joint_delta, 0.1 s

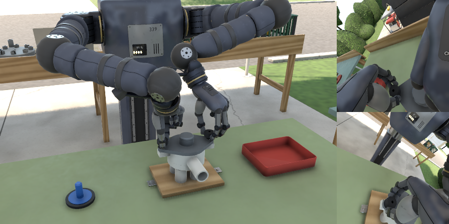R joints 90 15 -95 63 127 -99 -111, 512 -50 136, 0 1 -100, -94 33 1, 20, tips 14 29 124, 23 65 125, 5 64 125, -10 43 56, -22 42 51. L joints 104 22 -111 112 66 -92 126, 507 86 136, 0 -1 -100, -82 -57 0, 20, tips 16 -28 124, 24 -63 125, 6 -63 125, -10 -42 56, -22 -42 51. Torso joints 699. Base. Camera 1221 -242 558, -87 26 -42, 28 96 0

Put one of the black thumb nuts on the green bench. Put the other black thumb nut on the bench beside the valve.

R503489500495490478478486t502525491i498488496m500487495r500500500l501499501 L498488507488519474525485t502476491i498513495m499514494r500500500l500500500 B500500500
